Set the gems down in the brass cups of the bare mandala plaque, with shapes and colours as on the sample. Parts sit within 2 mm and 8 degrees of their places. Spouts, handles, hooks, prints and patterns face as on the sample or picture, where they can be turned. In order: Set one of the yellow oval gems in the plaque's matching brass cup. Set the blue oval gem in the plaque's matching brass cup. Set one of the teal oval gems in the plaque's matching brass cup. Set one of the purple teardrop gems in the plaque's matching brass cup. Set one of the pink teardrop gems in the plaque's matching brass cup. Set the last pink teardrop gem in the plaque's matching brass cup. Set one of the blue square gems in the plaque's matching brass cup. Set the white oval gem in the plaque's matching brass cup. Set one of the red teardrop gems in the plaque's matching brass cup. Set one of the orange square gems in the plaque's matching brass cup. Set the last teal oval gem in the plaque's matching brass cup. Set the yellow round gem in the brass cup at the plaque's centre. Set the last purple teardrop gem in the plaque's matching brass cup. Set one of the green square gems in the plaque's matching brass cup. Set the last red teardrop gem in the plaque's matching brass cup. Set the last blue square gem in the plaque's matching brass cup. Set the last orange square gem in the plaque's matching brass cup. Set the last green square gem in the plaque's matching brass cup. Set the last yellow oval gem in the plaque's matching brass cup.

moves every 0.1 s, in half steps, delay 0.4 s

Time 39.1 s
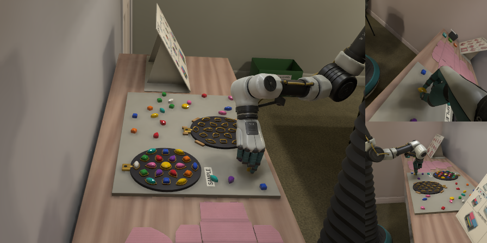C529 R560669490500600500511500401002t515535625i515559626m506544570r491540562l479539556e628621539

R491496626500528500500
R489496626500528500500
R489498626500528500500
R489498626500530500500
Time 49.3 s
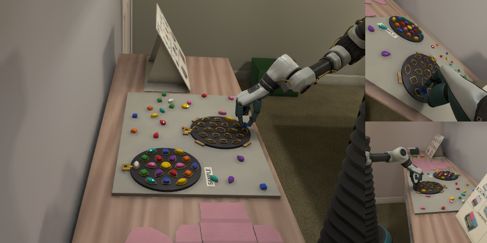C529 R564667547500600500400500494003t515533625i516558626m507544568r490541560l478540554e658609590

hold
R500502498500510500500
R498506498500520500500
R500510498500518500500
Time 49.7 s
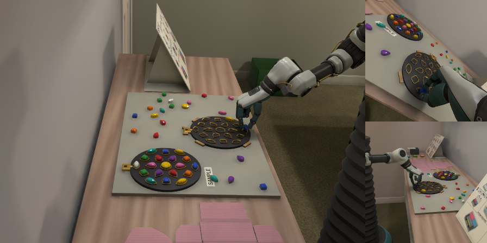C529 R564668547500600500400500496003t515533625i516558626m507544568r490541560l478540554e659611587

R501510496
R500508498
hold
hold
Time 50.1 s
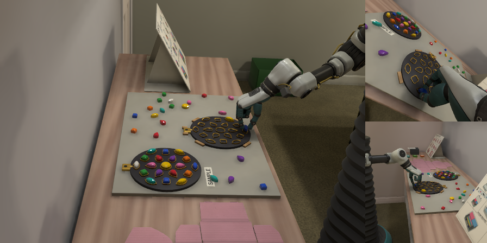C529 R564669547500600500400500502003t515533625i516558626m507544568r490541560l478540554e660613585

hold
Rt500503499i500496499
Rt500501500i500500501
Rt500498500i500502500
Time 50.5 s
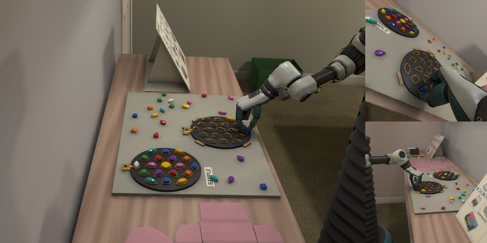C529 R564671547500600500400500506003t515533625i516558626m507544568r490541560l478540554e660614582

Rt500496500i500504499
Rt500492499i499508498m500500502r500500502l500500501
R500500498t500495499i499508498m500499503r500499503l500500502
Rt500499500m500499504l500500503
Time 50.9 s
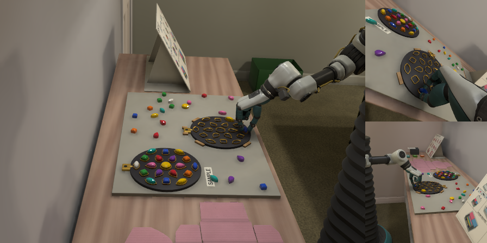C529 R564671547500600500400500506004t515533625i515560627m507544568r490541560l478540554e660614582

Ri500501500m499499503r500499503l500500502
R498492498i500499501m499500502r500500502l500500502
R499484496t500501500i500498501m500500502r500500502
R494476485500494500500r500500502
